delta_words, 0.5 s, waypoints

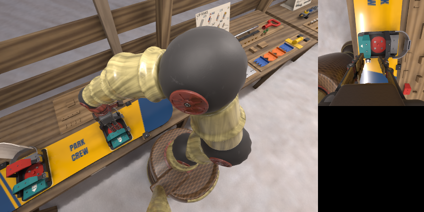R -248 667 249, -1 100 0, -53 -1 85, 48. Base. Camera 865, 0 88 48, 100 0 0

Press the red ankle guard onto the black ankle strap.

R right 65 down 42 away 177 cw 1 tipright 1 open 24 B500500500
